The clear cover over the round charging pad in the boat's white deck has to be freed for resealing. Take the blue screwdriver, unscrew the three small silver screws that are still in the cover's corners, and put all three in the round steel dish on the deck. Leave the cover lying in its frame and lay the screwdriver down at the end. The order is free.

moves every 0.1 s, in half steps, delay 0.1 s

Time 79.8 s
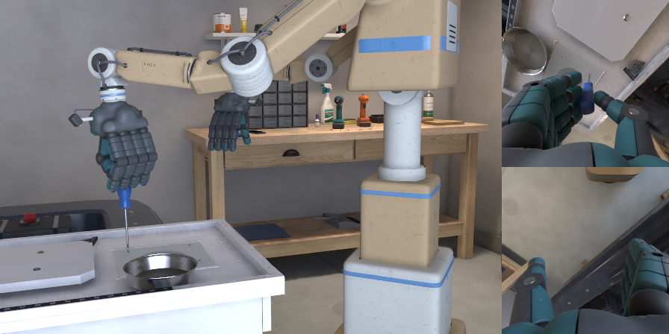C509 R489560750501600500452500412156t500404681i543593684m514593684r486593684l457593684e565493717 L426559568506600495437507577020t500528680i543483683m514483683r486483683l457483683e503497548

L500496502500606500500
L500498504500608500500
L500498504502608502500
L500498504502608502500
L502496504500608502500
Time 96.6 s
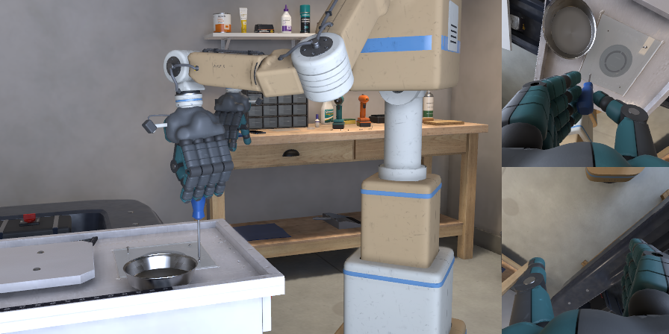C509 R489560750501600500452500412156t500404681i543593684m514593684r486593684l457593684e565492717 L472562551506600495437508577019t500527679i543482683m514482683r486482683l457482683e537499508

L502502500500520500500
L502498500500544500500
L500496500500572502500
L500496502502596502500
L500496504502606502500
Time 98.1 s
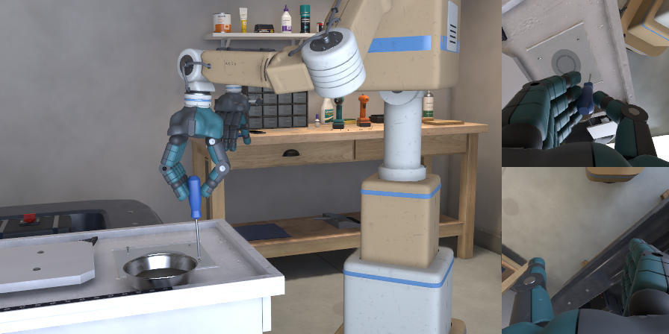C509 R489560750501600500452500412156t500404681i543593684m514593684r486593684l457593684e565493717 L470562553492600501596507473019t500527679i543482683m514482683r486482683l457482683e542496503

L508496503500606500500
L510496501502606500500
L510496501502608500500
L510496499500608500500
L508496497500608502500
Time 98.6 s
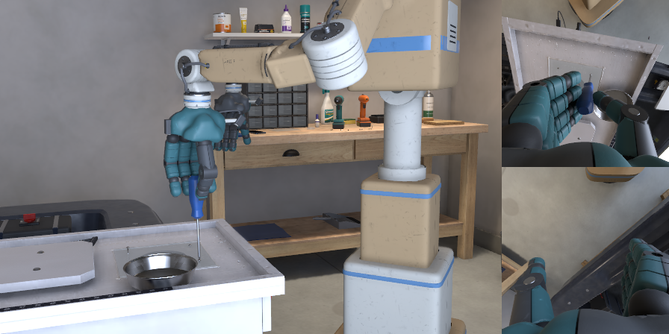C509 R489560750501600500452500412156t500404681i543593684m514593684r486593684l457593684e565493717 L472562554497600507525508404019t500527679i543482683m514482683r486482683l457482683e541492500

L508496495500608500500
L508496495500608500500
L506496495500608500500
L506496495500608500500
L504496496500608502500
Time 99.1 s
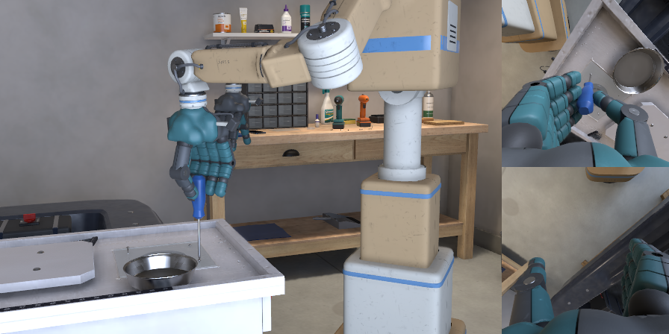C509 R489560750501600500452500412156t500404681i543593684m514593684r486593684l457593684e565493717 L473562553505600507429508430019t500527679i543482683m514482683r486482683l457482683e539493502

L503496494500608502500
L501496494500608500500
L500496496500606500500
L500498498500590502500
L502498498500564502500
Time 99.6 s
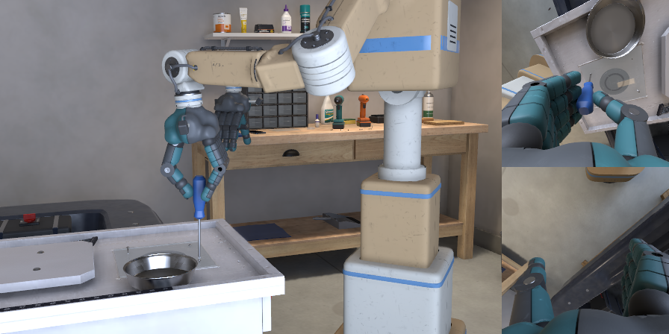C509 R489560750501600500452500412156t500404681i543593684m514593684r486593684l457593684e565493717 L473562551508600500403508523019t500527679i543482683m514482683r486482683l457482683e537496506

L504504500500514500500
L504510502498464500500
L506510501498424500500
L506510501500398500500
L504510502500388500500
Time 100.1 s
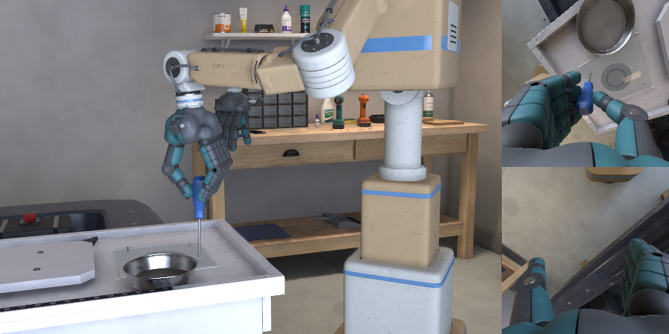C509 R490560750501600500452500412156t500404681i543593684m514593684r486593684l457593684e565492717 L473562552508600501400508504019t500527679i543482683m514482683r486482683l457482683e538496505

L504510504500386500500
L504510502498386498500
L504510502500386498500
L502510504500386500500
L502510502500384498500
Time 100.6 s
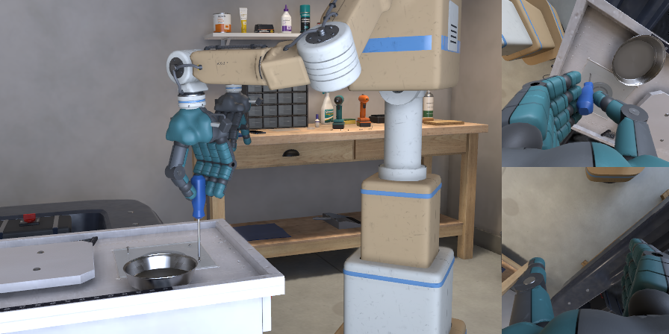C509 R489560750501600500452500412156t500404681i543593684m514593684r486593684l457593684e565492717 L473562554503600507446508416019t500527679i543482683m514482683r486482683l457482683e540493502

L500510500500384498500
L500510500500386498500
L500510498500386498500
L500510498500384498500
L500510496500384498500
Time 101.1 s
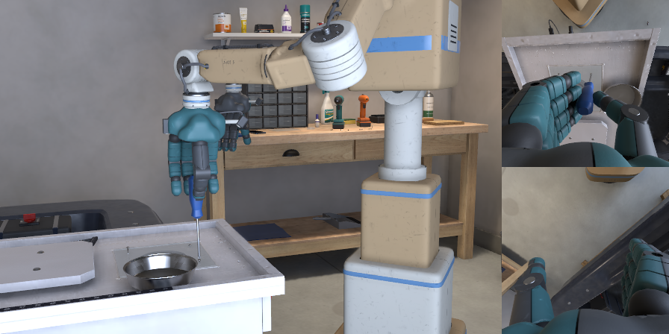C509 R489560750501600500452500412156t500404681i543593684m514593684r486593684l457593684e565492717 L471562554495600506545507411019t500527679i543482683m514482683r486481684l457482683e542494502

L500510496500386500500
L501510494502386500500
L501510494502384500500
L503510494500384498500
L503510494502386498500
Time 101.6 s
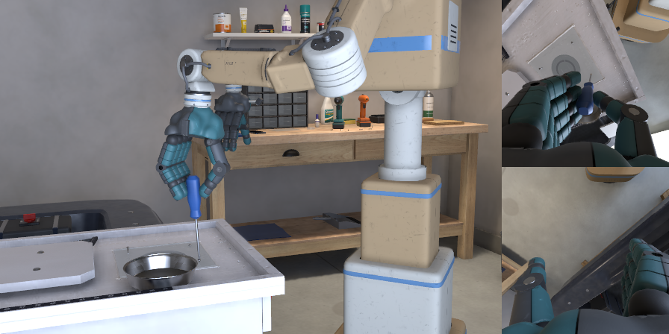C509 R489560750501600500452500412156t500404681i543593684m514593684r486593684l457593684e565492717 L470562553492600499600508495019t500527679i543482683m514482683r486481684l457482683e541498505

L503510492502386500500
L507510493500384500500
L509510493500384500500
L507510493502386500500
L510510495502386500500
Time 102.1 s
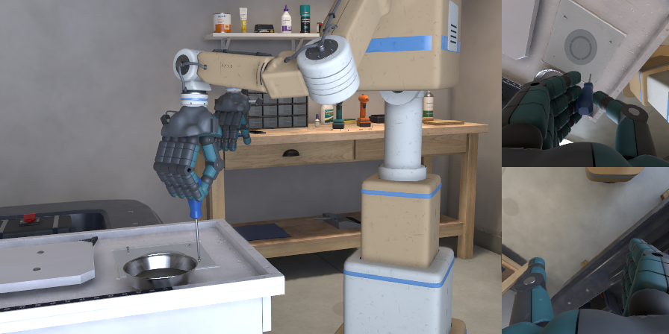C509 R489560750501600500452500412156t500404681i543593684m514593684r486593684l457593684e565492717 L470562551497600492555508583019t500527679i543482683m514482683r486481683l457482683e539500508

L510510495500384500500
L510510497500384500500
L510510497500388500500
L510510499500406500500
L510510499500426500500
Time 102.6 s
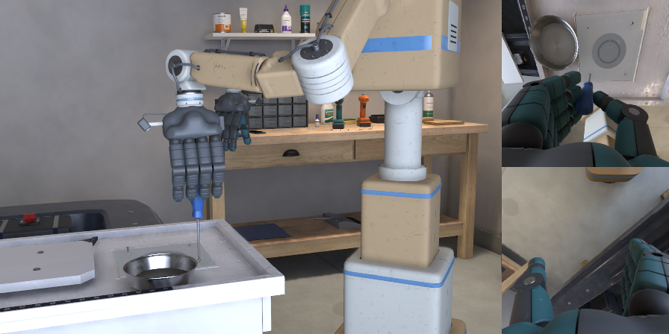C509 R489560750501600500452500412156t500404681i543593684m514593684r486593684l457593684e565492717 L471562551505600493458508590019t500527679i543482683m514482683r486481683l457482683e537499508

L508510497500456502500
L506510497500482502500
hold
L504510500
L504508500500498500500
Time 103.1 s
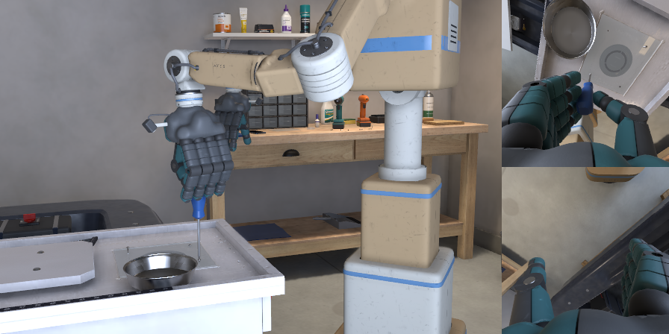C509 R489560750501600500452500412156t500404681i543593684m514593684r486593684l457593684e565492717 L472562551506600495437508577019t500527679i543482683m514482683r486481683l457482683e537499508

L502502498500518500500
L502498498502542500500
L500496500502572502500
L500496502500596502500
L500496504500606502500
